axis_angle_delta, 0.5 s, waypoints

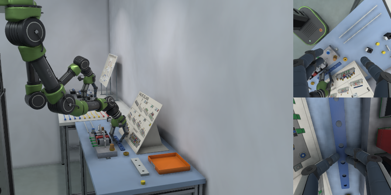R 529 114 820, -3 0 -100, -100 0 3, 12, tips 0 -14 144, 12 15 145, -12 15 146. L 401 360 1041, 0 0 -100, 71 71 0, 85, tips 0 52 145, 12 -51 147, -12 -51 147. Base. Camera 172 -1632 1453, 29 94 -21, 96 -29 0

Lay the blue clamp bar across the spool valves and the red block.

right position: 0.0 0.0 0.7; rotation: 0.28 0.17 -0.94 0.3; gripper: 0.0; thumb: 0.0 1.2 -0.5; index: 0.0 -1.1 -0.4; middle: 0.0 -1.1 -0.4
left position: 0.1 0.0 0.0; rotation: -0.20 0.35 -0.91 0.8; gripper: 8.6; thumb: 0.0 0.1 0.0; index: 0.0 0.0 0.0; middle: 0.0 0.0 0.0
base: 0.0 -0.1 0.0
